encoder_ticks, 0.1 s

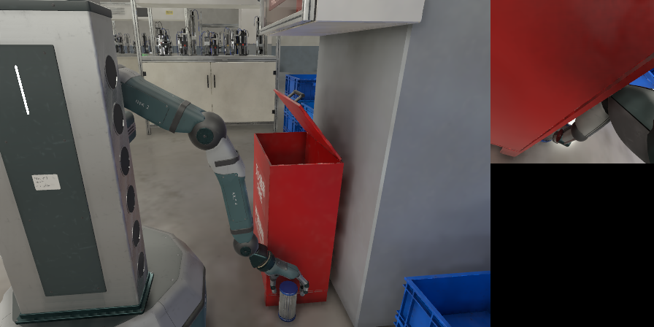R joints 96 109 61 -33 7, 18 -544 111, 6 -12 -99, -21 -97 11, 73, tips 15 3 125, 21 91 125, 4 92 125. Torso joints 307. Camera -716 -330 838, 93 -9 -36, -10 -99 0
3145,3284,2747,1669,2126,73,15,3,125,21,91,125,4,92,125,307

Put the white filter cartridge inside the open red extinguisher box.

3144,3297,2729,1671,2127,56,15,13,125,21,85,126,4,89,125,307
